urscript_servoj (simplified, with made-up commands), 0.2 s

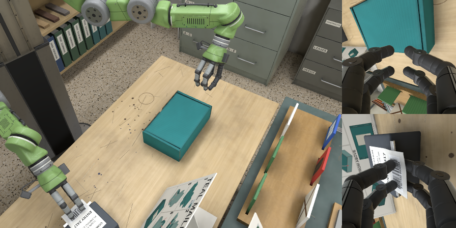R joints 0 -15 43 83 20 -71 -160, 638 -194 79, 76 0 -64, -64 0 -76, 5, tips 18 -12 146, 18 9 147, -18 11 147, -18 -11 147. L joints 34 52 35 9 84 -136 -68, 617 407 178, 13 -54 -83, 6 84 -54, 14, tips 18 15 147, 18 -15 146, -18 -15 147, -18 15 146. Torso joints 739. Base. Camera 1067 -226 934, -45 45 -77, 70 71 1
right: servoj([-0.0041, -0.2659, 0.7431, 1.4462, 0.3414, -1.2352, -2.7998])
right: rq_move(245)
right: set_thumb([0.018, -0.012, 0.146])
right: set_index([0.018, 0.009, 0.147])
right: set_middle([-0.018, 0.011, 0.147])
right: set_ring([-0.018, -0.011, 0.147])
left: servoj([0.6015, 0.9138, 0.6143, 0.1508, 1.4667, -2.3743, -1.1842])
left: rq_move(227)
left: set_thumb([0.018, 0.015, 0.147])
left: set_index([0.018, -0.015, 0.146])
left: set_middle([-0.018, -0.015, 0.147])
left: set_ring([-0.018, 0.015, 0.146])
set_torso([0.739])
set_base([0.000, 0.000, 0.0000])

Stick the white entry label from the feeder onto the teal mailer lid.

right: servoj([-0.0023, -0.2715, 0.7448, 1.4517, 0.3437, -1.2368, -2.8010])
right: rq_move(255)
right: set_thumb([0.018, -0.008, 0.146])
right: set_index([0.018, 0.005, 0.147])
right: set_middle([-0.018, 0.006, 0.147])
right: set_ring([-0.018, -0.005, 0.147])
left: rq_move(228)
left: set_ring([-0.018, 0.015, 0.147])
set_base([0.000, 0.000, -0.0002])
